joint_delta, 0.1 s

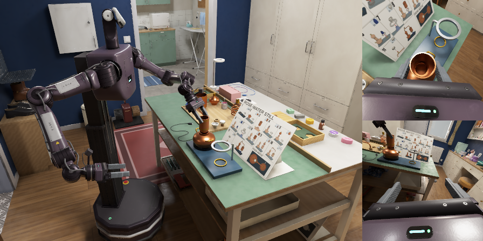R joints 97 140 -136 92 -3 66 -153, 227 -541 963, 90 40 -18, 44 -84 32, 110. L joints 51 17 -59 94 -58 -51 -87, 559 -77 983, 54 -36 -76, -54 -84 1, 57. Torso joints 784. Base. Camera 576 -1394 1634, -10 89 -45, 99 10 -3

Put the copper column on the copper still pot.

L498503493497515503491488
